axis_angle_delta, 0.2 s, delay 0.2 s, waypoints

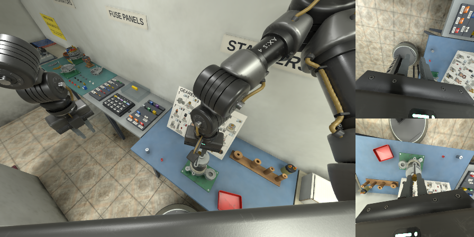R 329 -96 324, -1 0 -100, 33 94 0, 12. L 420 320 356, 0 0 -100, 72 -69 0, 26. Base. Camera 126 -4 781, 62 -4 -78, -6 -100 0

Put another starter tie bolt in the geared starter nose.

right position: 0.0 0.0 -6.0; rotation: 0.20 -0.78 -0.59 0.9; gripper: 0.7
left position: 0.1 -0.1 0.0; rotation: 0.73 -0.68 0.05 0.7
base: -0.1 0.0 0.0
